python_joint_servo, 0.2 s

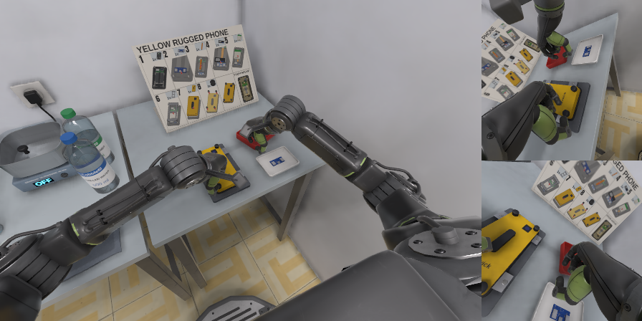R joints 33 43 -28 107 38 -80 27, 524 -265 45, 0 0 -100, 99 10 0, 13, tips 17 27 106, 17 67 108, 6 43 74, -10 40 66, -21 39 60. L joints 57 9 -72 103 33 -80 43, 433 -108 43, 1 0 -100, -78 63 -1, 14, tips 17 -27 106, 18 -67 108, 6 -43 74, -10 -40 66, -21 -39 60. Torso joints 361. Base. Head -23 49. Camera 94 -33 537, 60 -26 -76, -39 -92 0
right.servo_j([0.574, 0.756, -0.481, 1.864, 0.671, -1.389, 0.463])
right.gripper.move(0.013)
right.move_thumb(0.017, 0.027, 0.106)
right.move_index(0.017, 0.067, 0.108)
right.move_middle(0.006, 0.043, 0.074)
right.move_ring(-0.010, 0.040, 0.066)
right.move_little(-0.021, 0.039, 0.060)
left.servo_j([0.999, 0.158, -1.259, 1.790, 0.584, -1.389, 0.752])
left.gripper.move(0.014)
left.move_thumb(0.017, -0.027, 0.106)
left.move_index(0.018, -0.067, 0.108)
left.move_middle(0.006, -0.043, 0.074)
left.move_ring(-0.010, -0.040, 0.066)
left.move_little(-0.021, -0.039, 0.060)
torso.move(0.361)
base.move(0.000, 0.000, 0.000)
head.move(-0.403, 0.854)

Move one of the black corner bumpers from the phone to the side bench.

right.move_index(0.018, 0.067, 0.108)
right.move_middle(0.006, 0.043, 0.075)
right.move_ring(-0.010, 0.040, 0.065)
left.servo_j([0.988, 0.163, -1.265, 1.788, 0.573, -1.378, 0.752])
left.move_thumb(0.017, -0.026, 0.106)
left.move_index(0.017, -0.068, 0.108)
left.move_middle(0.006, -0.043, 0.075)
left.move_ring(-0.010, -0.041, 0.066)
